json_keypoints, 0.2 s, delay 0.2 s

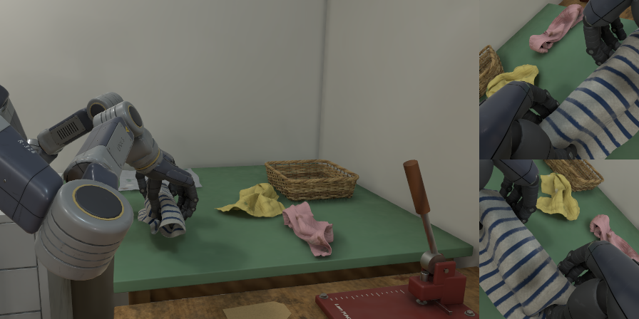R 467 -17 70, 1 9 -100, 94 33 4, 26, tips 15 28 124, 21 72 126, 4 66 124, -12 63 122, -28 65 109. L 471 116 71, 0 -9 -100, -94 35 -4, 35, tips 17 -24 124, 20 -76 125, 4 -71 125, -13 -68 122, -28 -70 109. Base. Camera 265 -903 385, 37 91 -21, 93 -37 2
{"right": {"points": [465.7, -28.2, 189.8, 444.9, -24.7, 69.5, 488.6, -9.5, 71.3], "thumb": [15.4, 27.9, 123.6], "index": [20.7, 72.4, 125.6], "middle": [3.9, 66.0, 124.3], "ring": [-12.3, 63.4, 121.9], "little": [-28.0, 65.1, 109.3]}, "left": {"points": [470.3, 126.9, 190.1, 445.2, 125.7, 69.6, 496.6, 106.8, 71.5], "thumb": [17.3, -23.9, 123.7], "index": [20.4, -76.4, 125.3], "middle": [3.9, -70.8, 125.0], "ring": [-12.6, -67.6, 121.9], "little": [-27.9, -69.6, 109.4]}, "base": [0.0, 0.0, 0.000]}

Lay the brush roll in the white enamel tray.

{"right": {"points": [465.9, -28.1, 189.9, 452.1, -22.1, 69.8, 481.6, -11.7, 71.0], "thumb": [16.1, 42.1, 119.7], "index": [20.6, 60.2, 122.6], "middle": [4.0, 63.6, 123.5], "ring": [-12.3, 64.2, 121.9], "little": [-27.9, 65.1, 109.3]}, "left": {"points": [470.1, 126.6, 190.3, 451.9, 122.8, 70.1, 489.4, 108.8, 71.6], "thumb": [16.2, -37.8, 120.6], "index": [20.6, -64.1, 123.3], "middle": [4.1, -67.4, 124.1], "ring": [-12.6, -67.9, 121.8], "little": [-27.8, -69.4, 109.4]}, "base": [0.0, 0.0, 0.037]}
